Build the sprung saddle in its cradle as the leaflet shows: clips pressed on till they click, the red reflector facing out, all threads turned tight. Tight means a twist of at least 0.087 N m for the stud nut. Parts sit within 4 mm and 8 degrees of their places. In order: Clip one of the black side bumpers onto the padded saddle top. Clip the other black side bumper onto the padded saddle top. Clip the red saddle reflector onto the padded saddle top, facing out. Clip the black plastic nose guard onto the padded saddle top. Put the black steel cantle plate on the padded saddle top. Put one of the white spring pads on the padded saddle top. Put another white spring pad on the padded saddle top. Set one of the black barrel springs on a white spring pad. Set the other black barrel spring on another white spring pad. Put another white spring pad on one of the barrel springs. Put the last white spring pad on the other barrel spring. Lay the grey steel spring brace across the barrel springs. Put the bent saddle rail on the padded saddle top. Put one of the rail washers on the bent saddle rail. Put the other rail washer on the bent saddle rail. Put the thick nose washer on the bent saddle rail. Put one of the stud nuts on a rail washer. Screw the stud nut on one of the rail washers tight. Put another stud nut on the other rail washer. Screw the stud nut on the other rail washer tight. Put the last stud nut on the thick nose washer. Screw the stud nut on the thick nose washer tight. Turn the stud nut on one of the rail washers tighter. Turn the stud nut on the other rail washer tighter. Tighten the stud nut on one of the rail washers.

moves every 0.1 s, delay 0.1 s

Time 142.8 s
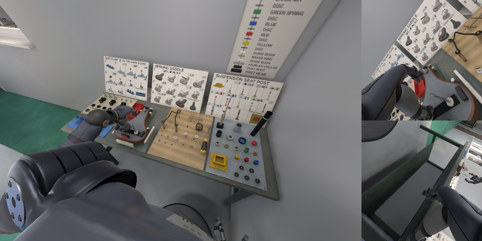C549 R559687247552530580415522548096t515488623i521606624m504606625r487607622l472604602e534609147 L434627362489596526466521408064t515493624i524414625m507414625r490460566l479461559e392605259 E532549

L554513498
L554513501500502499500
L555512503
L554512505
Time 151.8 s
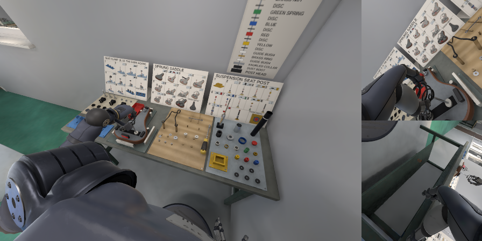C549 R559687247552530580415522548096t515488623i521606624m504606625r487607622l472604602e534609147 L434623359488596526465520408032t514480624i523434625m505431625r490457556l478458551e393606259 E532549

hold
L500505500
L500511500
L500514500
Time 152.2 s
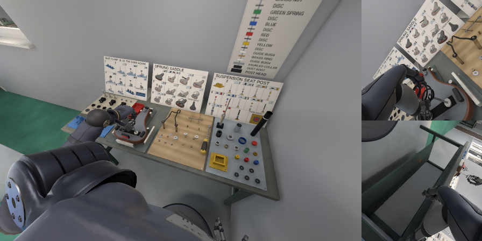C549 R559687247552530580415522548096t515488623i521606624m504606625r487607622l472604602e534609147 L434625359488596526465520408032t514480624i523434625m505431625r490457556l478458551e393607258 E532549

L500514499
L500514500
L500514500
L500514500
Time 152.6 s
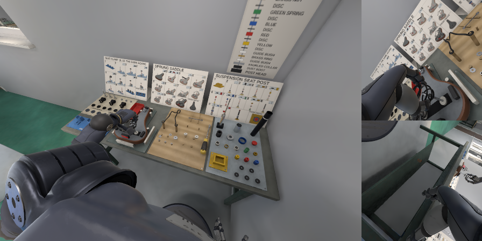C549 R559687247552530580415522548096t515488623i521606624m504606625r487607622l472604602e534609147 L434631359488596526466520408032t514480624i523434625m505431625r490457556l478458551e395608256 E532549

L500514499t502485497m501510497
L500514500
L500515500
L500514500
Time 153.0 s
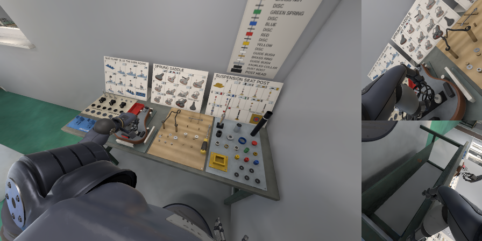C549 R559687247552530580415522548096t515488623i521606624m504606625r487607622l472604602e534609147 L434638359488596526466520408032t514480624i524434625m506431626r490457556l478458551e397610254 E532549

L500513500
L500511500
L500509500
hold
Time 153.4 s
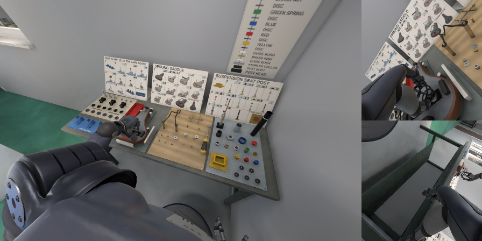C549 R559687247552530580415522548096t515488623i521606624m504606625r487607622l472604602e534609147 L434643359488596526465520408032t514480624i524435625m506431626r490457556l478458551e399611252 E532549

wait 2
L500501500
Lt502488498i499505499m500507497
Lt501496499i500502499m500503499
Lt500501500i500499500m500499500
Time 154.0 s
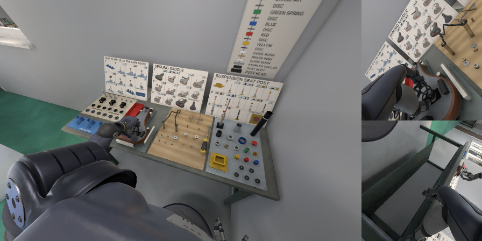C549 R559687247552530580415522548096t515488623i521606624m504606625r487607622l472604602e534609147 L434643359488596526465521408033t514480624i524434625m506430625r490457556l478458551e399611252 E532549

Lt500502500i500498500m500498500
Lt500503500i500496500m500496500
Lt500504500i500495500m500495500
Lt501512500i500483500m500487500r500502504l500500503
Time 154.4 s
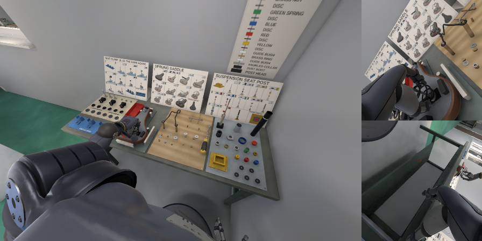C549 R559687247552530580415522548096t515488623i521606624m504606625r487607622l472604602e534609147 L434643359488596526466520408038t514483624i524432625m506428626r490457556l478458551e399611252 E532549

Lt501514500r500501504l500501503
Lt501508500i500489500r500502507l501502506
Lt501500500l500501503
Lt500496500r500500504l500500503
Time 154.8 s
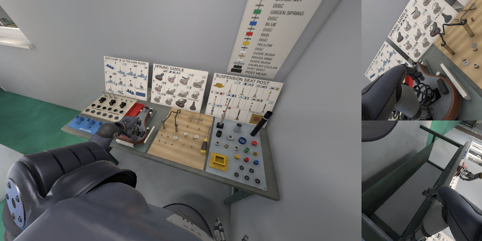C549 R559687247552530580415522548096t515488623i521606624m504606625r487607622l472604602e534609147 L434643359488596526466520408064t515495624i524416625m506416626r490459561l478460556e399611252 E532549

L500495500r500500502l500500502
L501489500r500500502
L501482500
L500476500r500500502l500500501
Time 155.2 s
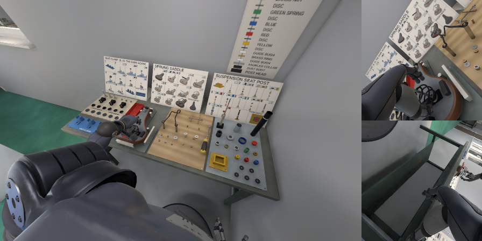C549 R559687247552530580415522548096t515488623i521606624m504606625r487607622l472604602e534609147 L434639359488596526466520408060t515491624i524416625m506415626r490459565l478460558e398611253 E532549

L500471500
L500471500
L500476500l501501501
L500482500
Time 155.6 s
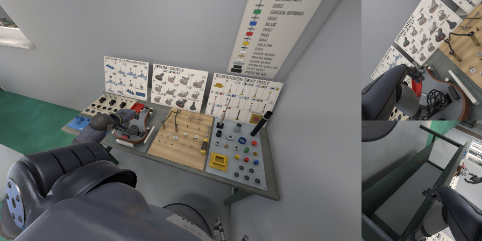C549 R559687247552530580415522548096t515488623i521606624m504606625r487607622l472604602e534609147 L434627359488596526466521408060t515491624i524416625m506415626r490459566l478460559e394608257 E532549

L500490500
hold
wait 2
Li499499500m500501499
Lt500505501i498493501m499512496
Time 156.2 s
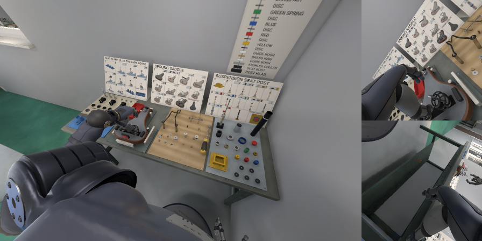C549 R559687247552530580415522548096t515488623i521606624m504606625r487607622l472604602e534609147 L434624359488596526465520408060t515491624i524416625m506416625r490459566l479461560e394607258 E532549

Lt500512501i495486501m498530481
Lt500518499i494482499m499537462
Lt501516498i494486498m501528458
hold
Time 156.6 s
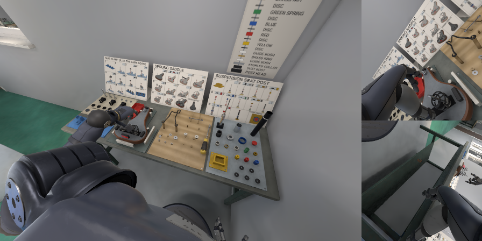C549 R559687247552530580415522548096t515488623i521606624m504606625r487607622l472604602e534609147 L434625359488596526466520408067t515508624i517397625m505454590r490459566l479461560e394607258 E532549

Li498497499
Lt500501500m500501494
Lm500500496
hold
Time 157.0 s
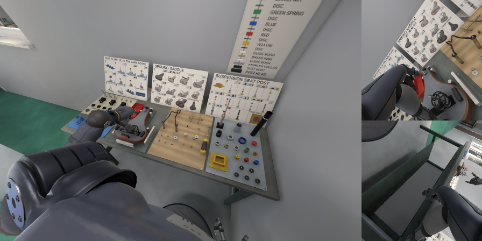C549 R559687247552530580415522548096t515488623i521606624m504606625r487607622l472604602e534609147 L434625359488596526466520408071t515512623i515394624m506457576r490459566l479461560e394607258 E532549

L503499500t500488501i500508501
L510499500500499499500i500511501
L520501500499498499500t500488501i500512501
L528505501498498499500t500491497i500513493
